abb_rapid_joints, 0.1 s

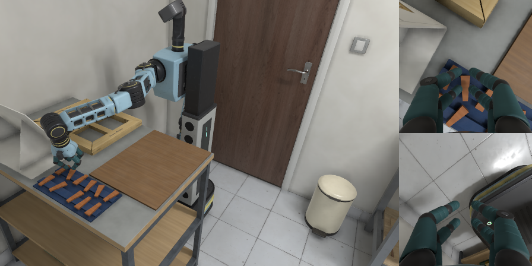R joints 22 32 -118 56 -162 20 130, 149 -281 373, 0 0 -100, -83 56 0, 20, tips 19 -18 131, 19 18 131, -19 18 131, -19 -18 131. L joints 79 123 -93 54 -64 95 141, 62 717 905, 16 -27 -95, -86 -51 0, 11, tips 19 13 131, 19 -14 131, -19 -14 131, -19 13 131. Torso joints 633. Base. Camera -755 1266 1634, 38 -76 -53, -87 -49 8
T_ROB_R: MoveAbsJ [22.0,31.8,-117.8,56.3,-161.5,19.5,130.1], vmax, fine, tool0;
T_ROB_R: g_MoveTo 19.7;
T_ROB_R: Set_thumb [18.6,-17.9,131.3];
T_ROB_R: Set_index [18.6,18.0,131.3];
T_ROB_R: Set_middle [-18.6,18.0,131.3];
T_ROB_R: Set_ring [-18.6,-18.0,131.3];
T_ROB_L: MoveAbsJ [79.2,122.8,-93.0,54.0,-64.0,95.1,140.7], vmax, fine, tool0;
T_ROB_L: g_MoveTo 11.2;
T_ROB_L: Set_thumb [18.6,13.5,131.0];
T_ROB_L: Set_index [18.6,-13.9,131.1];
T_ROB_L: Set_middle [-18.6,-13.5,131.2];
T_ROB_L: Set_ring [-18.6,13.3,130.7];
Set_torso [633.1];
Set_base [0.0,0.0,0.0];

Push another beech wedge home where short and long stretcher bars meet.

T_ROB_R: g_MoveTo 19.8;
T_ROB_R: Set_thumb [18.6,-18.0,131.3];
T_ROB_R: Set_index [18.6,18.0,131.5];
T_ROB_R: Set_middle [-18.6,18.0,131.5];
T_ROB_R: Set_ring [-18.6,-18.0,131.5];
T_ROB_L: MoveAbsJ [79.9,122.6,-94.2,53.8,-63.8,94.4,141.0], vmax, fine, tool0;
T_ROB_L: g_MoveTo 11.1;
T_ROB_L: Set_thumb [18.6,13.4,131.1];
T_ROB_L: Set_index [18.6,-14.3,131.0];
T_ROB_L: Set_middle [-18.6,-13.7,130.8];
T_ROB_L: Set_ring [-18.6,13.1,130.8];
Set_base [-0.1,0.2,0.0];
